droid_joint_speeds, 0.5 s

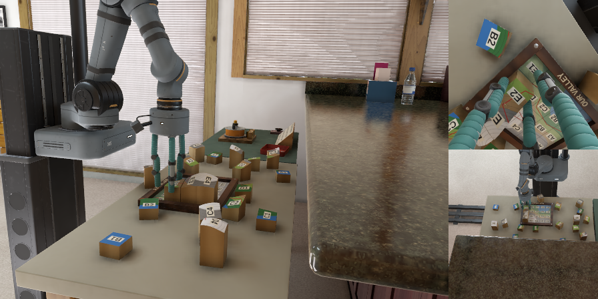R joints 41 -32 10 142 -8 33 -108, 401 -136 60, 0 1 -100, -100 0 0, 51. Torso joints 677. Base. Camera 726 -951 361, -21 95 -23, 97 22 4

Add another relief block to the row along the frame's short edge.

[0.01, 0.00, 0.01, 0.00, 0.01, -0.02, -0.01, 0.48, 0.000, 0.000, 0.000, 0.000]
